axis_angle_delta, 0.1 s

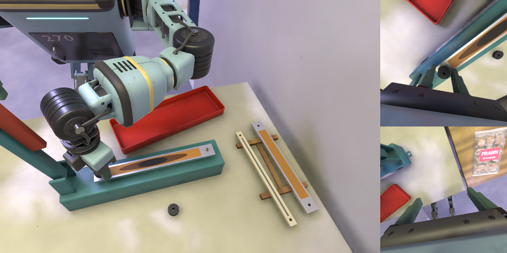R 464 -115 242, 0 0 -100, 0 -100 0, 110. L 590 138 101, 1 1 -100, 66 75 1, 38. Base. Camera 874 311 636, -60 8 -79, 8 100 4

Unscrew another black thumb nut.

right position: 0.0 0.0 0.0
left position: 0.0 0.0 0.0; gripper: 0.0
base: 0.0 0.0 0.0
